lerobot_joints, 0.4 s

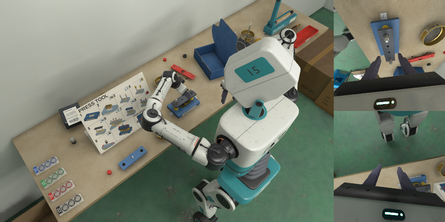R joints 118 49 -104 138 -73 82 -72, 288 -166 979, 1 0 -100, 38 93 0, 59. L joints 96 21 -102 82 113 -58 -36, 511 -38 933, 0 -47 -88, 100 -1 0, 64. Torso joints 351. Base. Camera -179 702 2172, 43 -38 -82, -65 -76 0
{"right_j1.pos": 118.0, "right_j2.pos": 48.7, "right_j3.pos": -103.6, "right_j4.pos": 138.3, "right_j5.pos": -72.7, "right_j6.pos": 82.0, "right_j7.pos": -71.5, "right_grip.pos": 46, "left_j1.pos": 96.0, "left_j2.pos": 20.7, "left_j3.pos": -101.5, "left_j4.pos": 82.0, "left_j5.pos": 113.2, "left_j6.pos": -57.5, "left_j7.pos": -36.2, "left_grip.pos": 50, "t1.pos": 350.6, "forward.pos": 0.0, "left.pos": 0.0, "turn_left.pos": 0.0}

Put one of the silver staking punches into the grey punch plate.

{"right_j1.pos": 119.4, "right_j2.pos": 71.2, "right_j3.pos": -106.0, "right_j4.pos": 139.9, "right_j5.pos": -77.6, "right_j6.pos": 90.7, "right_j7.pos": -88.5, "right_grip.pos": 39, "left_j1.pos": 106.7, "left_j2.pos": 28.8, "left_j3.pos": -104.4, "left_j4.pos": 94.3, "left_j5.pos": 113.8, "left_j6.pos": -61.8, "left_j7.pos": -21.5, "left_grip.pos": 50, "t1.pos": 350.1, "forward.pos": -0.1, "left.pos": 0.0, "turn_left.pos": 0.0}
